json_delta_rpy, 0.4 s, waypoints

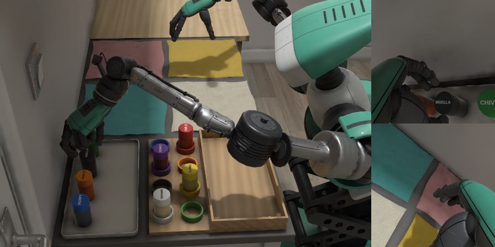R 498 -283 161, 0 0 -100, 100 0 0, 96, tips 15 -12 123, 21 106 124, 4 106 125, -13 107 122, -28 104 102. L 789 138 102, 0 0 -100, -88 -47 0, 46, tips 14 -16 124, 24 -77 125, 6 -78 125, -10 -40 66, -22 -39 59. Base. Camera 617 1008 863, -6 -78 -63, -100 7 1

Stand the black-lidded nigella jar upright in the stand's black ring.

{"right": {"position": {"x": -0.1, "y": 0.2, "z": 0.1}}, "left": {"position": {"x": -0.7, "y": -1.3, "z": -28.6}, "thumb": {"thumb_x": 0.1, "thumb_y": 0.1, "thumb_z": 0.0}, "index": {"index_x": -0.1, "index_y": 0.2, "index_z": 0.0}, "ring": {"ring_x": 0.0, "ring_y": 0.0, "ring_z": -0.2}, "little": {"little_x": 0.1, "little_y": 0.0, "little_z": 0.0}}}
